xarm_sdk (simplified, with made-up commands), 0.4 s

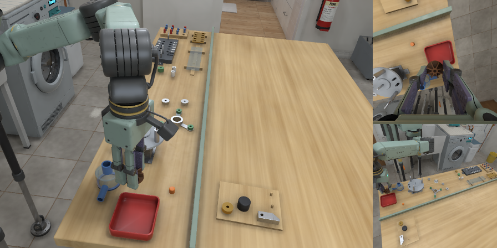R 608 -433 981, 0 1 -100, -52 -85 -1, 36. Camera 617 -852 1413, 17 78 -60, 98 -16 6
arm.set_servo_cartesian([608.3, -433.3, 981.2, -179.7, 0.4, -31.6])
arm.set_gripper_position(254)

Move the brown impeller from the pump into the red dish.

arm.set_servo_cartesian([606.6, -452.9, 933.4, -180.1, -0.1, -30.3])
arm.set_gripper_position(0)
